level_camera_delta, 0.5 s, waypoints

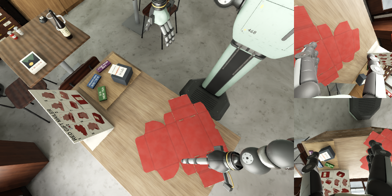R 27 532 557, 0 100 0, 76 0 -64, 126, tips 0 -75 145, 23 74 147, 0 74 147, -23 74 147. L 189 679 -43, -49 87 -7, -87 -49 3, 126, tips 0 76 145, 23 -74 147, 0 -74 147, -23 -74 147. Base. Camera 894, -6 93 36, 100 6 0

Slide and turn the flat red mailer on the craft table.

R500500500500500500500 L490577372504467526500 B500500500
